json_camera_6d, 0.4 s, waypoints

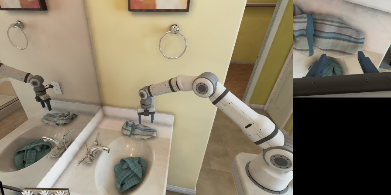R -3 164 1083, 1 86 51, 100 -5 8, 71. Camera 1694, 0 -86 -51
{"arm": {"position": [-0.003, 0.164, 1.083], "rotation": [-0.094, -0.503, 0.859, 0.996, -0.053, 0.078], "gripper": 0.071}}

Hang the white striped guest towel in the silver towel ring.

{"arm": {"position": [0.002, 0.166, 1.083], "rotation": [0.117, -0.501, 0.857, 0.993, 0.055, -0.103], "gripper": 0.071}}
